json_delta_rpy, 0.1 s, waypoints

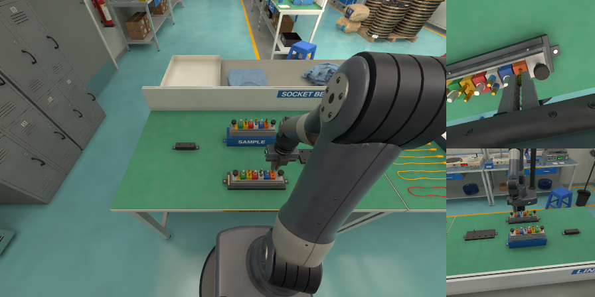R 392 -61 116, 0 0 -100, 0 -100 0, 6. Base. Head 0 52. Camera 16 153 713, 62 0 -78, 0 -100 0

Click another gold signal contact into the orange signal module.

{"arm": {"position": {"x": -0.6, "y": 0.3, "z": -6.3}, "rotation": {"roll": 0.0, "pitch": 0.3, "yaw": 0.0}, "grip": 0.00}, "base": {"forward": 0.3, "left": 0.5, "turn_left": 0.0}}
